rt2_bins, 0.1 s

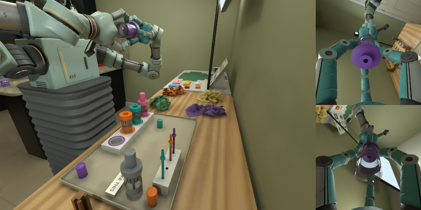R 400 -30 473, 0 100 0, -34 0 94, 61, tips 0 -39 146, 36 14 146, -29 25 146. L 401 50 474, 0 -100 0, -74 0 -68, 53, tips 0 32 146, 40 -10 147, -20 -23 144. Base. Camera 739 -537 431, -35 85 -39, 93 37 -2

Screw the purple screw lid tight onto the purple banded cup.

0 128 116 128 128 128 128 127 128 128 128 128 128 128 128 127 128 128 128 128 128 128 128 187 128 128 128 128 128 128 128 128 128 128 128 128
